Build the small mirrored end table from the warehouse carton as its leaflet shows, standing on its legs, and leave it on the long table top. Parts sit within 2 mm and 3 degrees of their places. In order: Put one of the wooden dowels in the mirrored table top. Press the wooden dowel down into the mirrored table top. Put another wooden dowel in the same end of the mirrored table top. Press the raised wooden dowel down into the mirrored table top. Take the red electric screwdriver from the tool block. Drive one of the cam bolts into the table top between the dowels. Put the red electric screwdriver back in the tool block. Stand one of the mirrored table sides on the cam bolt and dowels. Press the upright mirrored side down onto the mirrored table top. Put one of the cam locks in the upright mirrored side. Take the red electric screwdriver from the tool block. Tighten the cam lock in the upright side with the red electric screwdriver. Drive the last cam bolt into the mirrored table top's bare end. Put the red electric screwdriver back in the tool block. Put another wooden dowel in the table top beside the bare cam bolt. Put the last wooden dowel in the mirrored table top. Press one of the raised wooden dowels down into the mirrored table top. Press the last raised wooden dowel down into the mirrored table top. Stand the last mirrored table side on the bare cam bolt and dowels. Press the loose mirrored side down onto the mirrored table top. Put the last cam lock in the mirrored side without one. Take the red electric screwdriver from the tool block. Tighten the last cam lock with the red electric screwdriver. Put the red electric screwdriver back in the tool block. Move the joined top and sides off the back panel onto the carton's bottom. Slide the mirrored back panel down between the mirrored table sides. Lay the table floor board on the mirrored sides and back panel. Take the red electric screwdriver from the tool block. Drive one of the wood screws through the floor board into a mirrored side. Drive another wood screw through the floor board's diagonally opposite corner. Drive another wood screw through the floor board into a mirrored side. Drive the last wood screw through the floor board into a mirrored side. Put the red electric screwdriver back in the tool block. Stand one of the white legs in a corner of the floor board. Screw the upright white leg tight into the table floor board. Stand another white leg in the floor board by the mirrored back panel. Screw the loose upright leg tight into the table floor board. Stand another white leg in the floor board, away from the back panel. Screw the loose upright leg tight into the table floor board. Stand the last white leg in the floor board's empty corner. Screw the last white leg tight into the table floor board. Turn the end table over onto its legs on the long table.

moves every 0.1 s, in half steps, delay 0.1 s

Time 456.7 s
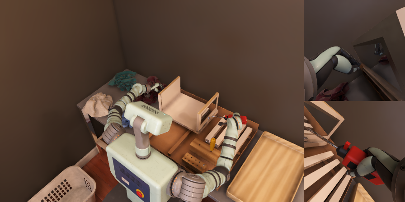C543 R603795502511596526546472584012t512522605i519552601m504541597e560787407 L490798591564577505440554442000t511465603i518459605m503459605e414768513

R529546501503522530500 Lm500500499
R518528500502514519500
R506514496500506509500
R500502496 Lm501501500
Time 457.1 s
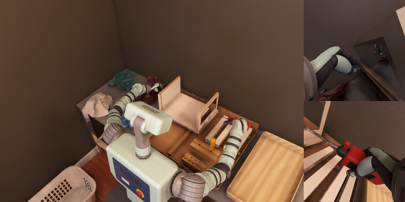C543 R608805503495596526562483576012t512522605i519552601m504541597e561783410 L490798591564577505440554442000t511465603i518460605m503459605e414768513

hold
hold
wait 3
R500494496 L501492494
L501488494
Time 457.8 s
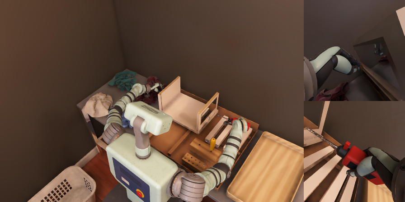C543 R608805503495596526562483576012t512522605i519552601m504541597e561783410 L490798591564577505440554442000t511466603i518460605m504459605e414768513

hold
R500494496
L500494496
hold
hold
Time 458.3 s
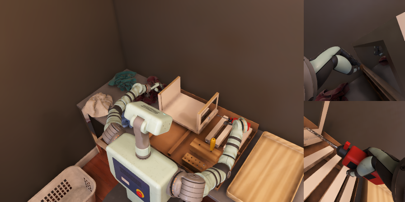C543 R608805503495596526562483576012t512522605i519552601m504541597e561783410 L490797591564577505440554442000t511466603i518460605m504459605e413768513

R499492497e521488490
Re540478478
Re546470474
Re547464477
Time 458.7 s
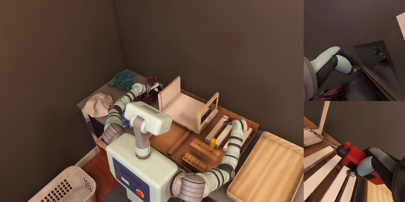C543 R608805503495596526562482576012t512522605i519552601m504541597e568780406 L490797591564577505440554442000t511466603i518460605m504459605e413768513

Re544458479
Re542454483
Re538450487
R500494496e533450492
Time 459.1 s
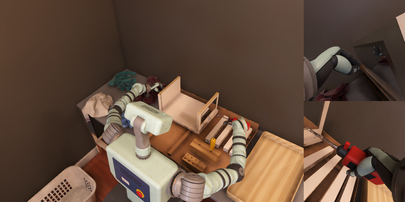C543 R608805503495596526562482576012t512522605i519552601m504541597e575774402 L490797591564577505440554442000t511466603i518459605m504459605e413768513

R501494494e520462496
Re506484501
hold
hold
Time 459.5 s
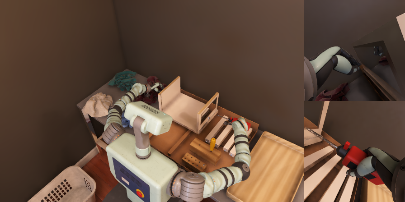C543 R608805503495596526562482576012t512522605i519552601m504541597e580767400 L490797591564577505440554442000t511465603i518459605m504459605e413768513

hold
R499496497 L500498496t501498500e512510499
R497510496e494526508 L500510496e518536495
R497530496e491558509 L502530496e521566493
R499544497499500502500e493574510 L501546498499500502500e523582494
